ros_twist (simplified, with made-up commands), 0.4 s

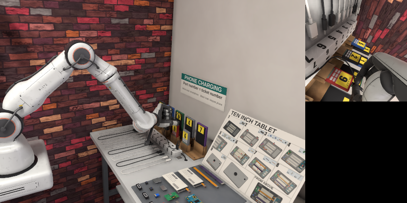R 856 68 134, 96 -13 -25, 14 99 1, 0, tips 25 56 155, 26 78 157, 9 64 89, -14 62 79, -31 60 72. Base. Camera 134 -944 662, 46 83 -32, 88 -48 3

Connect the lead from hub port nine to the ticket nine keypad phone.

twist: {linear: {x: -0.002, y: 0.000, z: -0.024}, angular: {x: 0.00, y: 0.00, z: 0.00}}
gripper: {position: 0.000}
thumb: {thumb_x: 0.001, thumb_y: 0.005, thumb_z: -0.004}
index: {index_x: 0.001, index_y: -0.006, index_z: -0.008}
middle: {middle_x: 0.000, middle_y: 0.000, middle_z: 0.000}
ring: {ring_x: 0.000, ring_y: 0.000, ring_z: 0.000}
little: {little_x: 0.000, little_y: 0.000, little_z: 0.000}
cmd_vel: {linear: {x: 0.000, y: 0.000}, angular: {z: 0.000}}
